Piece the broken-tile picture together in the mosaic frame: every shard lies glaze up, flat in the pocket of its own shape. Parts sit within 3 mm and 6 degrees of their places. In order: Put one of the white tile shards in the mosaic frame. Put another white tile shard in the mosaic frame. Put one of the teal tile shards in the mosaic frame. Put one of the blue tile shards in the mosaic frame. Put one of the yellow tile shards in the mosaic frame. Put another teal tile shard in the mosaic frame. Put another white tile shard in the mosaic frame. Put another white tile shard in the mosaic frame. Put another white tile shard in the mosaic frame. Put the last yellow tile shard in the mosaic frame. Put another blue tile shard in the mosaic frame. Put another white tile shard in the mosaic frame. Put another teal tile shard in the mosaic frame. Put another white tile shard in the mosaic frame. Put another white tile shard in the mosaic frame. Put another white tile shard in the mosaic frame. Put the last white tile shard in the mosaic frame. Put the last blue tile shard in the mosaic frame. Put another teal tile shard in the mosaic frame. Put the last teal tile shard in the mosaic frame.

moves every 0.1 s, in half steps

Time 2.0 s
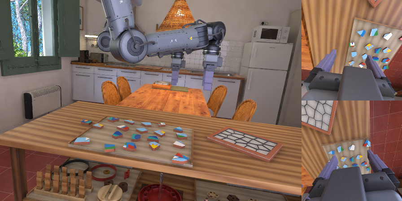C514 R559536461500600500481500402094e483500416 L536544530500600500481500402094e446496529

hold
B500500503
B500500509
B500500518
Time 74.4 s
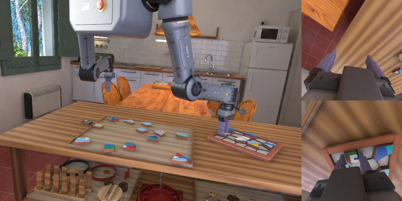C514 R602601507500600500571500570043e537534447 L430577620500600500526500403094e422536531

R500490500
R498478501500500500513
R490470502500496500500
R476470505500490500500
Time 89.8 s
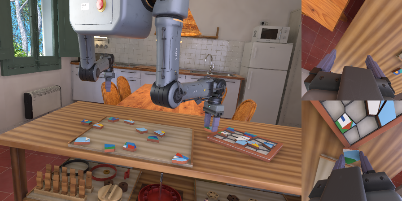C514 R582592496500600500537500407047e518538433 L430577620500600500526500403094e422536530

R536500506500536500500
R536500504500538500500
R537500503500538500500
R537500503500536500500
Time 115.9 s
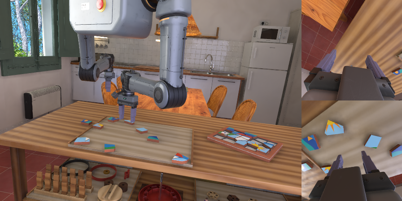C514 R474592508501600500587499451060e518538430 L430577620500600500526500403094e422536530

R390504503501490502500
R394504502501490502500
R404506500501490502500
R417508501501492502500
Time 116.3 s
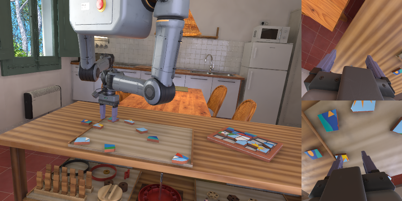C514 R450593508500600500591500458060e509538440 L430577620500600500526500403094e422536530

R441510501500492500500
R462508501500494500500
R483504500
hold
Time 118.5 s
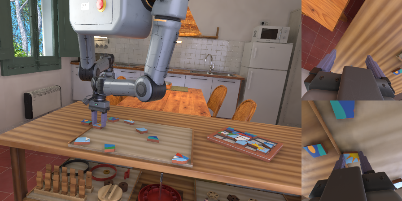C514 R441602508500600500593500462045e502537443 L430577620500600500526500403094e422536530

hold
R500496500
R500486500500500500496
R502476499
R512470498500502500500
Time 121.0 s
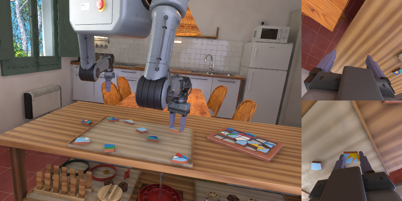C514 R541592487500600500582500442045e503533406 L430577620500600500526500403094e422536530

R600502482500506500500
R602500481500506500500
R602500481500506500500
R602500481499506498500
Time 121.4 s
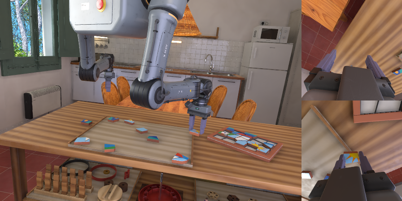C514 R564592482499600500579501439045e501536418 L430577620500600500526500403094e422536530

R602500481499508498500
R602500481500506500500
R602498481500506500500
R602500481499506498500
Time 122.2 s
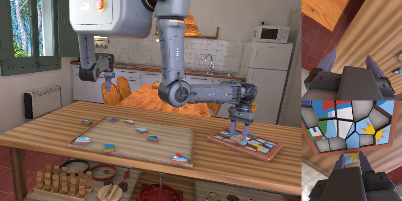C514 R609593474499600500573501432045e526537438 L430577620500600500526500403094e422536530

R577508482499508498500
R555510488
R536508493500504500500
R518504496
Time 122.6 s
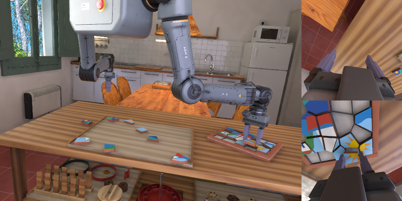C514 R622595471500600500570500428045e537534441 L430577620500600500526500403094e422536530

hold
hold
hold
R499508503500498500500
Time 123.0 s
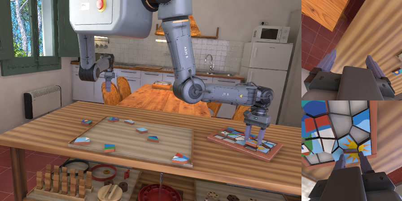C514 R623595470500600500570500428045e537534441 L430577620500600500526500403094e422536530

R499518503500496500500
R498518501
R500514500
R500510500
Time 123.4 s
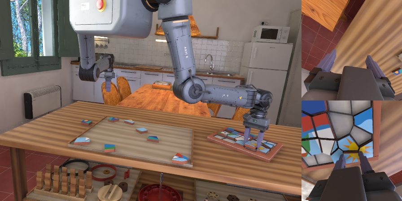C514 R623599471500600500571500429045e538534441 L430577620500600500526500403094e422536530

R500508500500500500510
R500504500500500500506
hold
hold
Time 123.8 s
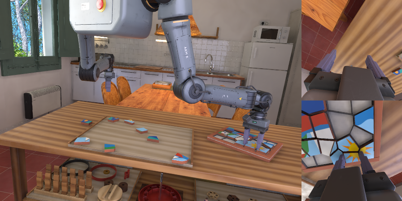C514 R623600471500600500571500429047e538534441 L430577620500600500526500403094e422536530

R500498500
R500490500
R497482499500500500503
R489476500500504500500
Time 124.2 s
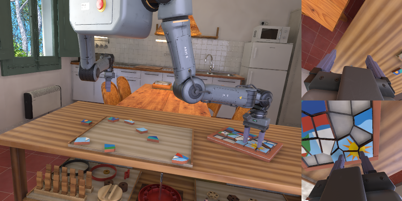C514 R623597471500600500571500429051e537534441 L430577620500600500526500403094e422536530

R477476502500510500500
R455480506500518500500
R434486506500522500500
R417490506500524500500
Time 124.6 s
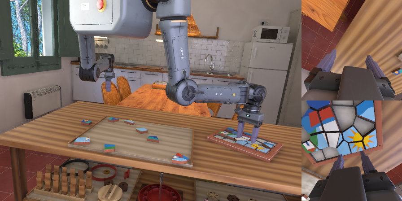C514 R613593472500600500562500421054e529537438 L430577620500600500526500403094e422536530

R407494507500524500500
R400498508500524500500
R400500508501524502500
R400502508499524503500
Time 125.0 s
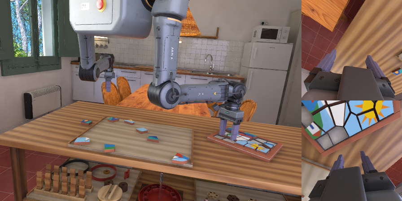C514 R592592473500600500546500411054e513538429 L430577620500600500526500403094e422536531

R401502510498524501500
R400500508500522500500e456490440
R400500508501522502500
R401500510501524502500
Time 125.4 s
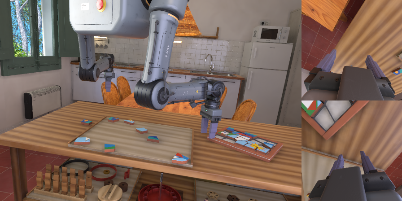C514 R569592475500600500529500404054e503536416 L430577620500600500526500403094e422536531

R403500509500524500500
R402500507500524500500
R400500508500524500500
R401502510501524502500
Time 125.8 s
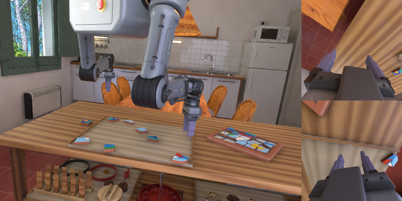C514 R547592477501600500511500401054e502531401 L430577620500600500526500403094e422536531

R401502510501524502500
R401504510500524500500
R404506511500524500500
R414508509501524502500
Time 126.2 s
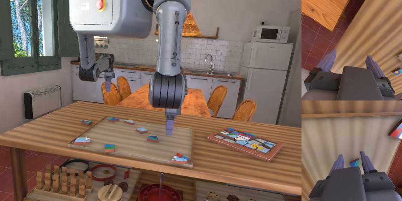C514 R525593478501600500493500400054e514529393 L430577619500600500526500403094e422536531

R424508507501522502500
R445508506500520500500
R465508505500516500500
R484504504
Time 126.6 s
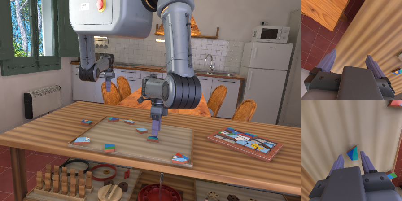C514 R512595479501600500478500403054e523529395 L430577620500600500526500403094e422536531

R494500500
hold
hold
hold
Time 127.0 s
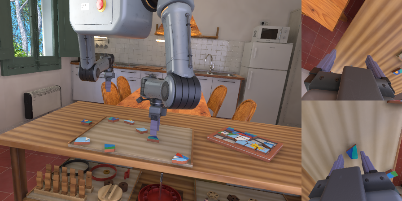C514 R512595479500600500477500403054e523529395 L430577620500600500526500403094e422536530

hold
R501514502
R503526501
R501528502
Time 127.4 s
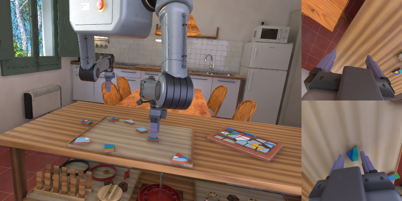C514 R512599480500600500477500403054e518529395 L430577620500600500526500403094e422536530

R500524500
R500518500
R502510499
hold
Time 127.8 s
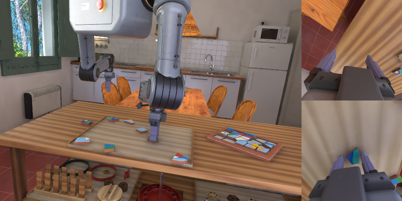C514 R512602480500600500477500403054e512530395 L430577620500600500526500403094e422536530

R500500500
R499500498500500500482
R500500500
hold
hold
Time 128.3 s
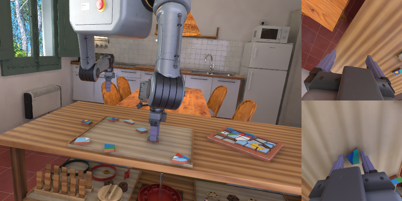C514 R512602480500600500477500403054e512530395 L430577620500600500526500403094e422536530

hold
hold
hold
hold
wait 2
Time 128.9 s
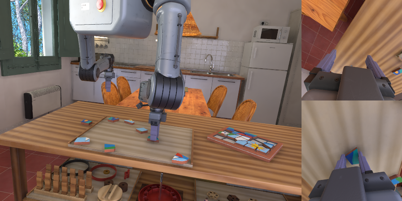C514 R512602480500600500477500403039e512530395 L430577620500600500526500403094e422536530

R500498500
R500488500
R502476499
R507468502500492500500
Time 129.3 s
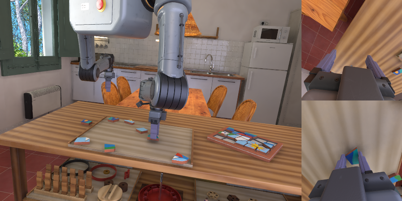C514 R512599479500600500477500403039e516530395 L430577620500600500526500403094e422536531

R515466505500484500500
R527472509500474500500
R537480514500466500500
R549488518500464500500
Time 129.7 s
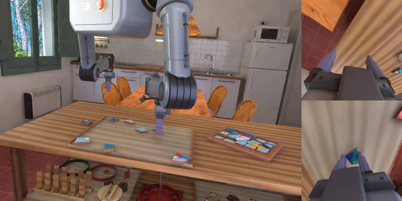C514 R518593481500600500496500400039e520529395 L430577620500600500526500403094e422536531

R556492519500462500500
R560496518500462500500
R561500520500464500500
R561500520500464500500
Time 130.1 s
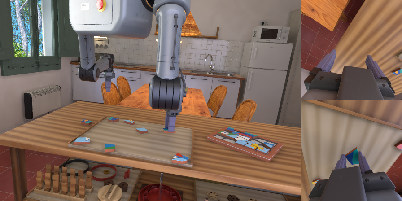C514 R531592486500600500524500403039e512532400 L430577620500600500526500403094e422536530

R561500520500462500500
R561500520500462500500
R561500520501462497500
R561500520501464497500
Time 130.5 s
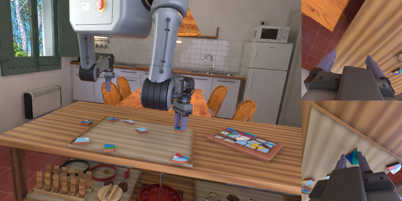C514 R542592490499600500548500412039e508535409 L430577620500600500526500403094e422536530

R561498520500464500500
R559500520500462500500
R560500522500462500500
R561498520500464500500
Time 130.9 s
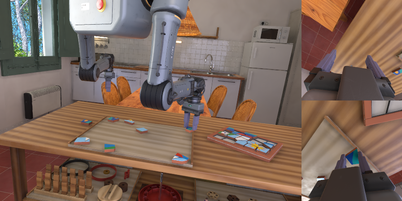C514 R557592495500600500574500432039e508537420 L430577620500600500526500403094e422536530

R563498519500464500500
R561500520499462498500
R561500520501462497500
R561498520502464499500
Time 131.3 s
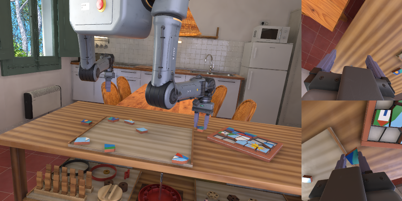C514 R571592499500600500590500456039e513538430 L430577620500600500526500403094e422536530

R559498520500464500500
R561500520500464500500
R561500520500464500500
R559500520500462500500
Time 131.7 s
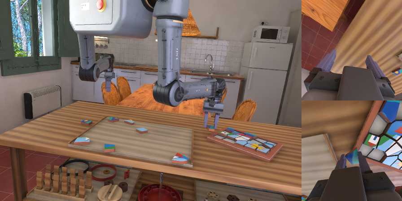C514 R583592503499600500598501479039e520538440 L430577620500600500526500403094e422536530

R561498520499462498500
R561498520501464497500
R560500518502464499500
R560500518500464500500
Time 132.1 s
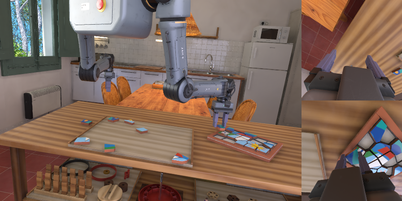C514 R598592508500600500599500512039e530535448 L430577620500600500526500403094e422536530

R561498520500462500500
R561498520500462500500
R561502520500464500500
R561504520500464500500
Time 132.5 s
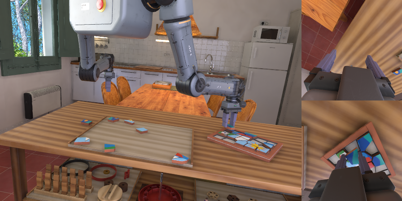C514 R611592513499600500592501540039e543530455 L430577620500600500526500403094e422536530

R561504520502464499500
R553506516501464497500
R545508513499464498500
R532510511500468500500
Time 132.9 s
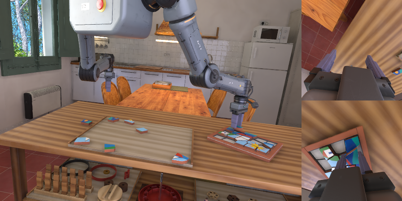C514 R622594516500600500579500561039e557521460 L430577620500600500526500403094e422536530

R522506509500476500500
R511504502500488500500
hold
hold
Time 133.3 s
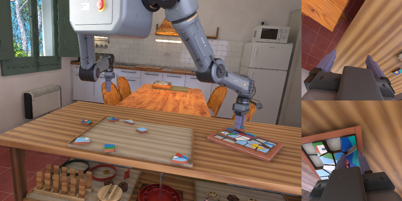C514 R626595517500600500569500572039e561518461 L430577620500600500526500403094e422536530

hold
R498508501
R498516501
R498518501
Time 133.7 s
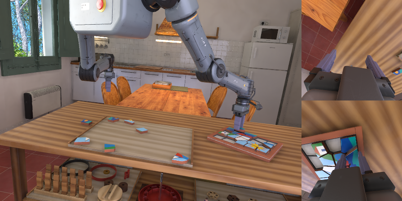C514 R626597517500600500570500572039e561517461 L430577620500600500526500403094e422536531

R500516500
R500510500
R500506500500500500510
R500504500500500500507
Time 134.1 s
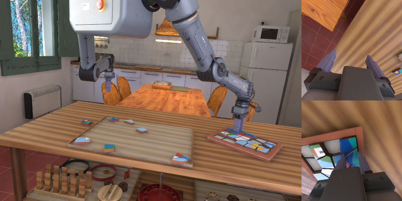C514 R626599518500600500570500572039e562517462 L430577620500600500526500403094e422536530

hold
hold
hold
hold
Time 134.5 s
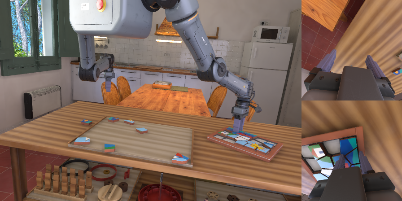C514 R626600518500600500570500572046e562517462 L430577620500600500526500403094e422536530

R500498500
R500490500
R498482501500500500511
R487476500
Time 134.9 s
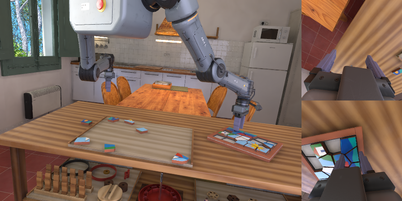C514 R626597518500600500570500572046e561517461 L430577620500600500526500403094e422536530

R473476497
R451480495500502500500
R433486493
R411492491500502500500
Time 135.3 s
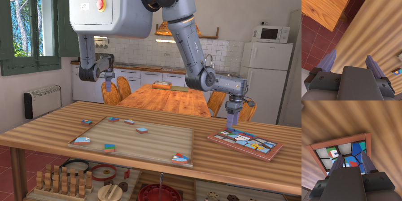C514 R614592516500600500570500571057e551525457 L430577620500600500526500403094e422536531

R398494489500504500500
R393498487
R393500489501504502500
R394502491
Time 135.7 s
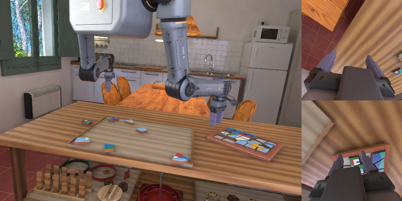C514 R590592514500600501573499569057e531534450 L430577620500600500526500403094e422536531

R393502489498502501500
R393502489498504501500
R393502489
R393500489501502502500
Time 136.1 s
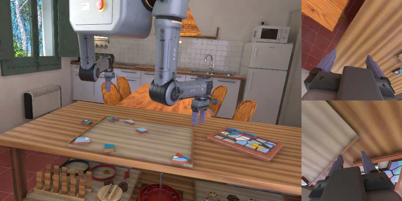C514 R566592511500600500574500567057e516538441 L430577620500600500526500403094e422536531

R395500488501504502500
R396502490e465500441
R396502490500502500500e477498438
R393500489500502500500
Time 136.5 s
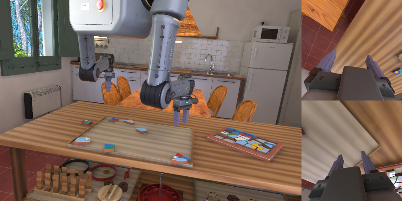C514 R543592508500600500576500566057e508538428 L430577620500600500526500403094e422536531

R393500489500504500500
R395502488
R395502488501502502500
R396504490499504503500
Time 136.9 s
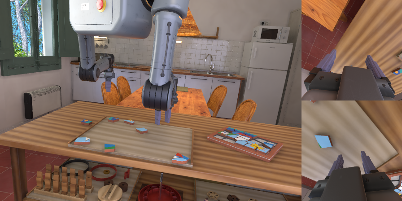C514 R519592506500600500577500564057e508537417 L430577620500600500526500403094e422536531

R397506492
R407508492500502500500
R420510492500502500500
R441510492501502502500
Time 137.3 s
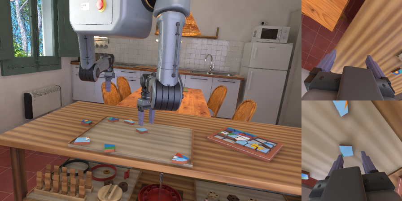C514 R499594504501600500578500562057e514536415 L430577620500600500526500403094e422536531

R463508497501502502500
R482504498
hold
hold
